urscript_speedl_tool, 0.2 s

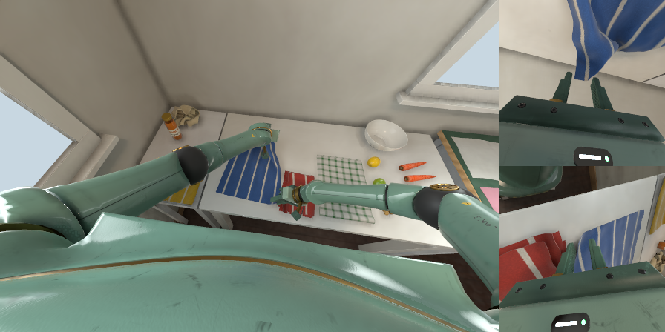R 118 714 235, -57 82 11, -81 -58 11, 26. L 93 602 528, 27 70 66, -95 9 29, 36. Base. Head 8 60. Camera 746, 0 87 50, 100 0 0

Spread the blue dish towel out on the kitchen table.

speedl(in_tool([-0.003, -0.001, -0.055, 0.08, -0.02, 0.12]), a=5) # right
rq_move(178) # right
speedl(in_tool([-0.002, 0.020, -0.064, -0.02, 0.09, -0.17]), a=5) # left
rq_move(161) # left
set_base([0.000, 0.000, 0.00])
set_head([0.00, 0.00])
